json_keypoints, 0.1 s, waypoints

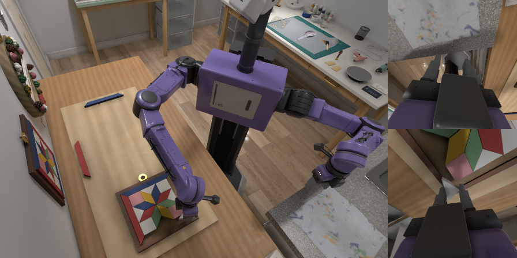R 563 -21 67, -1 0 -100, -86 -50 1, 33. L 330 390 187, 0 0 -100, 53 -85 0, 55. Base. Camera 863 53 934, -61 -18 -77, -36 93 7
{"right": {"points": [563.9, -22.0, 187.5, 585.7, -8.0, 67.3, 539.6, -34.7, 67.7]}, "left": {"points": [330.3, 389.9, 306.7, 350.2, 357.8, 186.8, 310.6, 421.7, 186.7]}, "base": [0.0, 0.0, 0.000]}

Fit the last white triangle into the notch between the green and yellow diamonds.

{"right": {"points": [605.5, -83.7, 179.8, 620.3, -69.0, 59.7, 589.8, -99.6, 60.0]}, "left": {"points": [330.6, 389.7, 306.9, 350.3, 357.4, 187.0, 311.2, 421.6, 186.8]}, "base": [-0.1, 0.1, 0.000]}
